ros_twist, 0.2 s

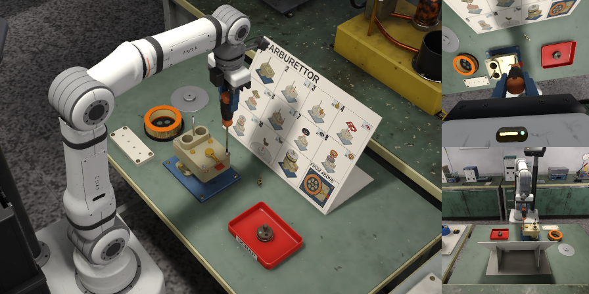R 461 41 286, -1 0 -100, -3 -100 0, 31. Base. Camera -184 -829 1292, 40 55 -73, 81 -58 0

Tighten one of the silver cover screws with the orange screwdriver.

twist: {linear: {x: -0.001, y: 0.006, z: 0.003}, angular: {x: 0.04, y: -0.03, z: 2.19}}
gripper: {position: 0.000}
cmd_vel: {linear: {x: 0.000, y: 0.000}, angular: {z: 0.00}}
